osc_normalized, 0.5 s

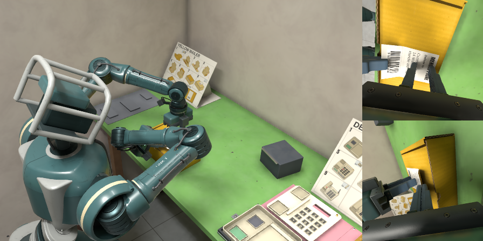R 414 49 914, 83 -1 -55, -55 1 -83, 0. L 497 48 908, -1 0 -100, 100 0 -1, 28. Base. Camera -250 -874 1816, 52 63 -57, 77 -64 0

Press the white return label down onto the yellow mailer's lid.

[-0.059, 0.005, 0.025, 0.001, 0.005, -0.004, 0.73, 0.000, 0.002, -0.056, 0.009, -0.031, 0.003, 0.48, 0.000, 0.000, 0.000]
